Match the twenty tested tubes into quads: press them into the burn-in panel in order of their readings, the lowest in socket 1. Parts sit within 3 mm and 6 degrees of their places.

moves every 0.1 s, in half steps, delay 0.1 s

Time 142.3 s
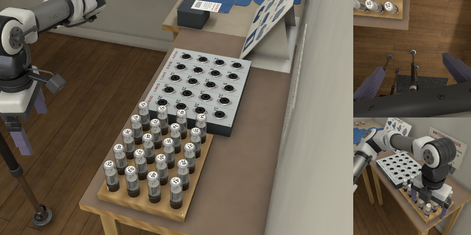C544 R423646393499600501500501400110e440614477

hold
B501501499
B503505497
B505510495
B508516492
B511521489
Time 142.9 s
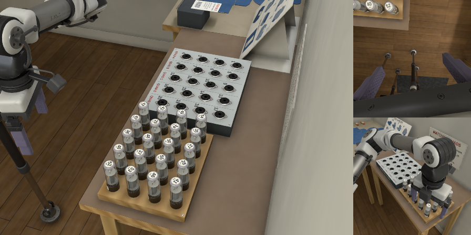C544 R424646394500600501499501400110e442614478

B515526486
B517530484
B519534483
B520538481
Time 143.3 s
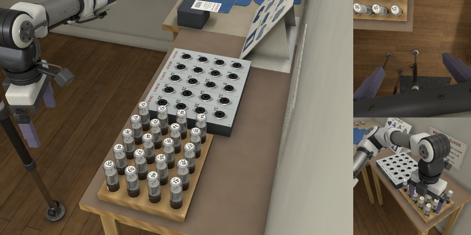C544 R427646399500600501496501400110e448614482

B522541479
B524543477
B526544476
B526545476
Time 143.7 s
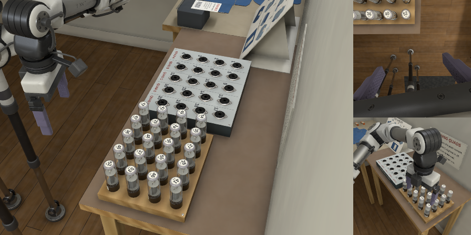C544 R433646408500600501490501400110e458614490

B526546476
B526547476
B525546476
B524544476
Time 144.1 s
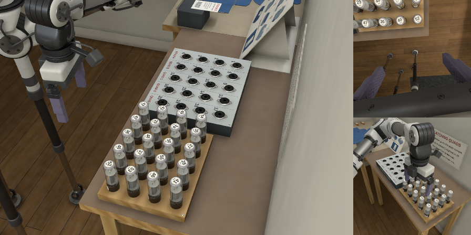C544 R440646417500600501483501401110e471614497

B523542478
B522539479
B521536481
B519533483
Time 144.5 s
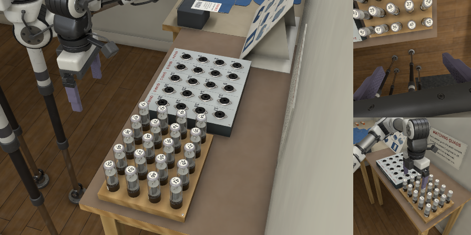C544 R447646426500600501477501403110e483614503

B516529485
B513524487
B510519490
B508514493
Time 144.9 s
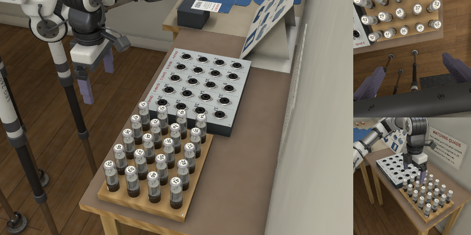C544 R453646431500600501473501404110e492614507

B505509495
hold
hold
hold
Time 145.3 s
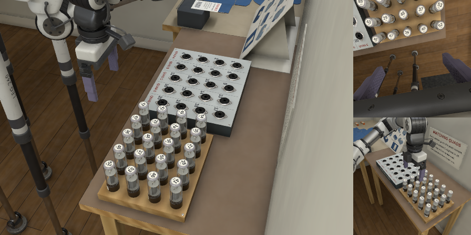C544 R455646433500600501471501404110e495614508

hold
hold
R517508495500506500460e498494510
R538520490500514500460e497492520
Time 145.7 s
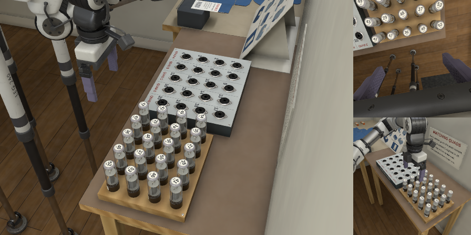C544 R455646432500600501471501404110e495614508

R568532483500520500460e504512521
R587542479498524500500e505516519
R598546474498526498460e505514517
R600548475498528498460e507522509
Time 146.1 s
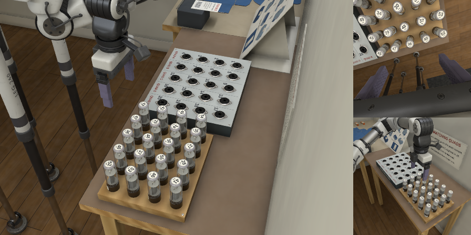C544 R466651430499600501460500408090e495615511

R600548475500528498466
R600550473500528498500
R600552473498528498500
R596554474498526498500
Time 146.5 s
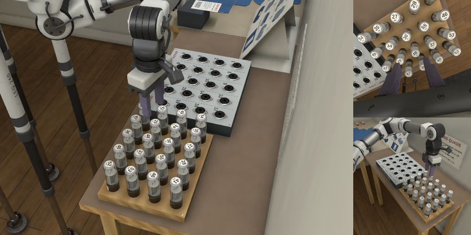C544 R486661425499600501443500418042e497621512

R589562477498522498500
R577568479500518498500
R551566487
R523554494498504498500
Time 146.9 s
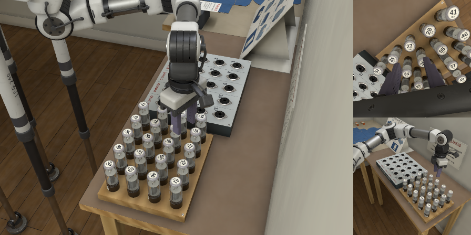C544 R503673420499600500431500428042e499629509

R507532497
R502514498
R500504498500500500500
hold
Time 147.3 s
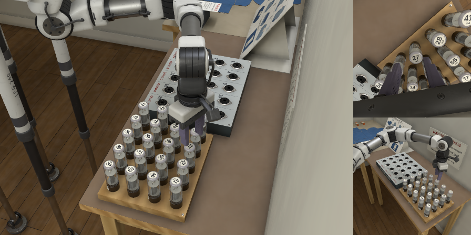C544 R506681419500600500430500429042e499633509

hold
hold
R496512497
R493528493
R491544492
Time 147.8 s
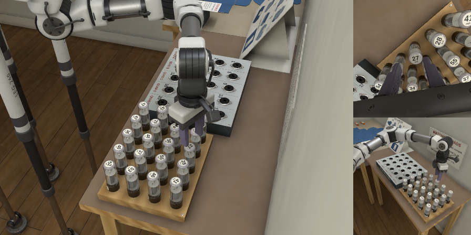C544 R506682419500600500430500429042e499633509

R493552495
R496556497
R498556500
R500548500
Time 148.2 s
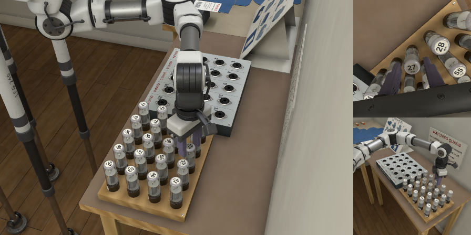C544 R505692418500600500430500429042e500638508

R502538500500500500479
R502524500
R500514500
hold
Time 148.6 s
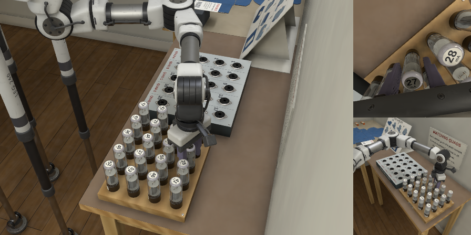C544 R505700418500600500430500429042e500642508

hold
hold
hold
hold
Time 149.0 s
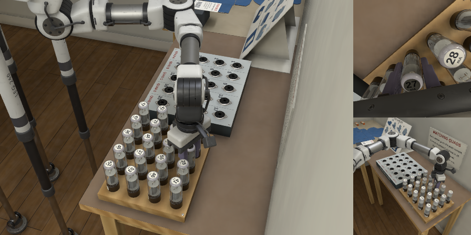C544 R505700418500600500430500429030e500642508

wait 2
R500476500
R500450500
R498418500
R498398500500498500500
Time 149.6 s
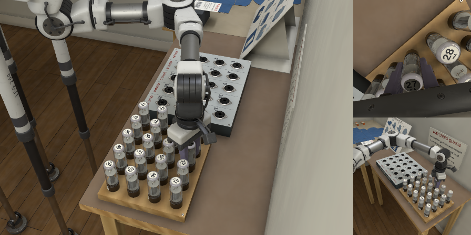C544 R505696418500600500430500429029e500640508

R498382498500496500500
R500380500500494500500
R501382504500492500500
R505388515500490500500e483424507
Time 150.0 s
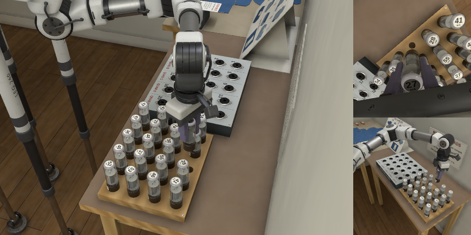C544 R505674418500600500431500427029e499629507

R518414546500490500500e483434538
R533446581500488500500e488460571
R543482603500488502500
R546504609502488500500
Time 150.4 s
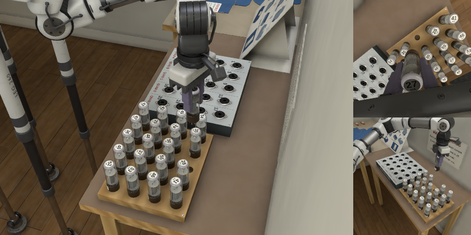C544 R508656426500600499436500423029e496617514

R546516609502488500500
R546520609502486500500
R546520609500486500500
R546520609500486500500
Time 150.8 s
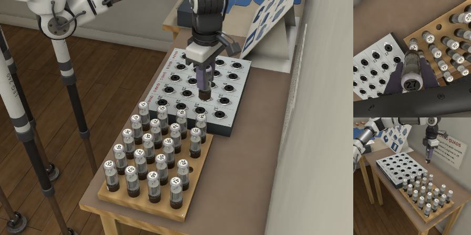C544 R517658448500600500444500417029e493619533

R546518609502486500500
R546518609502486500500
R546520609502488500500e461498570
R546520609500488500500e456484567
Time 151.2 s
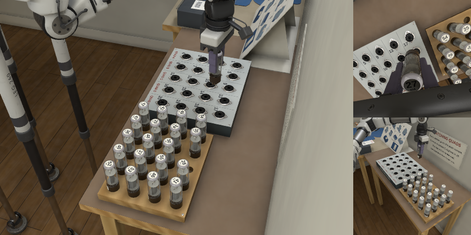C544 R525662470500600500452500412029e487623549

R546518611500486500500e457490562
R546516611500486500500
R546518609502488498500
R546518609502490498500
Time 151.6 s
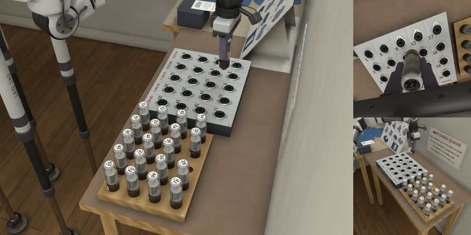C544 R534666492500600499460499408029e479622562

R546520609500490500500
R546522609500490500500
R545528605502490500500
R540534598502492498500
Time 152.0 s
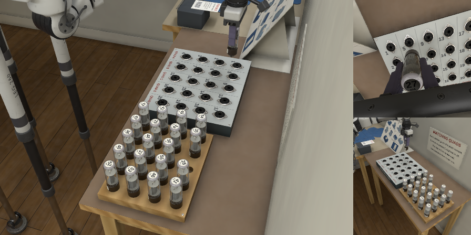C544 R543670514499600499467499406029e473626570

R528542570
R517542542
R505530515
R501514504
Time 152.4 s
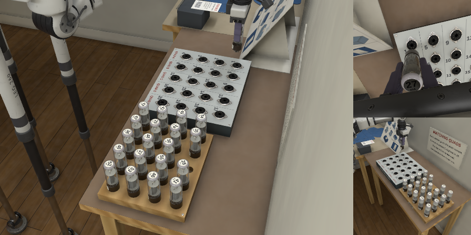C544 R548678529500600500470500405029e471630573

hold
R500500498
hold
hold
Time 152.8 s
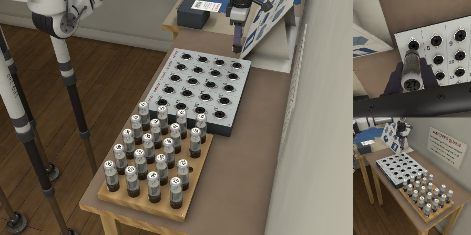C544 R549680529500600500470500405029e471631574

R500500500
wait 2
R503518492
R506536489
R506548489
R505546497
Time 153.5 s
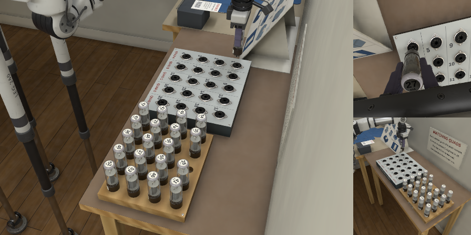C544 R549683528500600500470500405029e471633573

R502534500
R500524502
R500516500
R500512500
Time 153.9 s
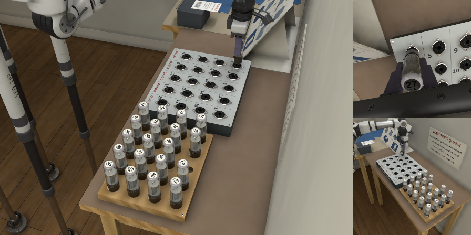C544 R550690528500600500470500405029e472636573

R500508500
hold
hold
hold
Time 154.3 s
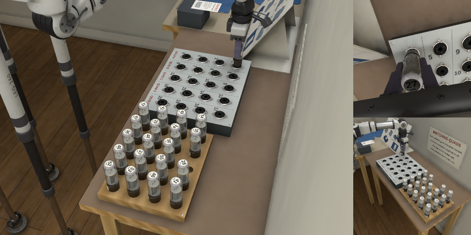C544 R550692528500600500470500405029e472637573

R500510500
R500520500
R500524500
R500524500
R500526500
